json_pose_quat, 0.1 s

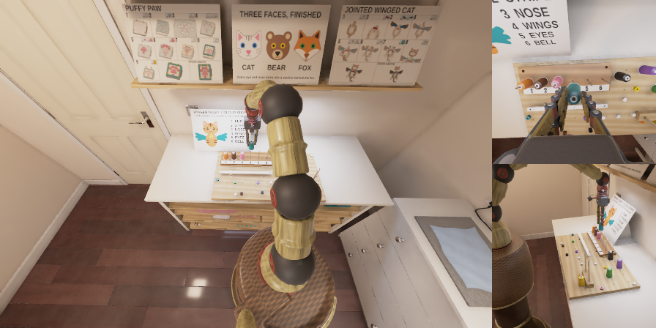R 659 -247 1076, -1 0 -100, -52 -85 1, 28. Base. Camera 45 152 1810, 52 -30 -80, -50 -87 0
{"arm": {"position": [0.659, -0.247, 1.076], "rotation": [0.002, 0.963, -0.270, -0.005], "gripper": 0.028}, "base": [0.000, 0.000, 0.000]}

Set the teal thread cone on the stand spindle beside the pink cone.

{"arm": {"position": [0.663, -0.245, 1.069], "rotation": [0.001, 0.963, -0.270, -0.003], "gripper": 0.001}}
